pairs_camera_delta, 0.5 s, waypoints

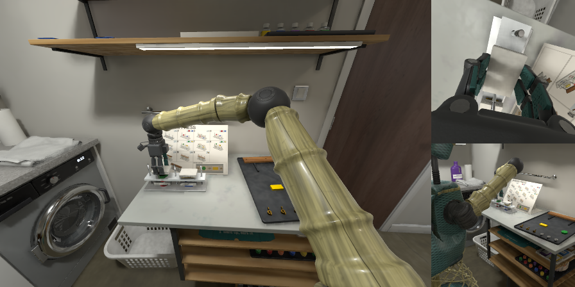R -278 123 733, 0 90 43, 2 -43 90, 55. Base. Camera 539, 0 -91 -42

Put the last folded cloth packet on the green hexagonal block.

position x=+0 y=+17 z=+9 rotation rx=-0.1 ry=+0.5 rz=+0.4 grip=-5
